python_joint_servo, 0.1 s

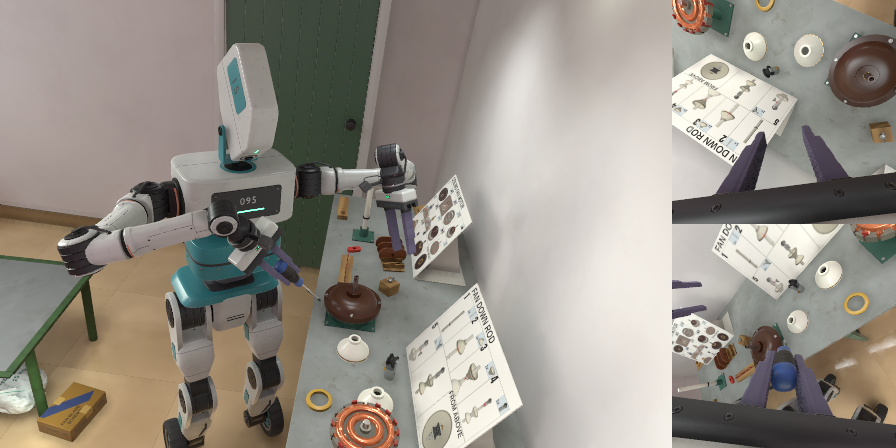R joints 96 40 -74 110 -66 67 -120, 402 11 304, 0 67 -74, 19 -73 -65, 29. L joints 99 71 -61 120 89 -110 -44, 423 352 320, 39 11 -91, -92 2 -39, 55. Torso joints 398. Base. Camera 1302 -480 1024, -73 49 -48, 50 86 11
right.servo_j([1.674, 0.702, -1.285, 1.923, -1.145, 1.175, -2.086])
right.gripper.move(0.029)
left.servo_j([1.729, 1.235, -1.072, 2.098, 1.559, -1.925, -0.762])
left.gripper.move(0.055)
torso.move(0.398)
base.move(0.000, 0.000, 0.000)

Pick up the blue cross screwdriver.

right.servo_j([1.674, 0.702, -1.285, 1.924, -1.146, 1.173, -2.084])
right.gripper.move(0.000)
left.servo_j([1.729, 1.238, -1.071, 2.099, 1.561, -1.925, -0.763])
base.move(0.000, 0.000, 0.054)
